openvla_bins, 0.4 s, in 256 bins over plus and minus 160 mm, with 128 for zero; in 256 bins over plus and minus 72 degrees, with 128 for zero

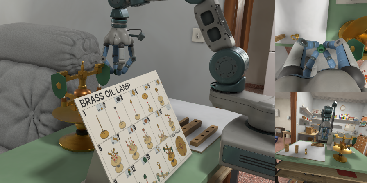R -75 -84 1329, -5 96 27, -97 2 -26, 26, tips 0 -22 157, 22 0 157, 0 23 157, -23 0 157. Base. Camera 498, 4 -96 -26

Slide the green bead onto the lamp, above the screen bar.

117 81 74 128 125 127 18 128 128 128 128 128 128 128 128 128 128 128 128 128 128 128
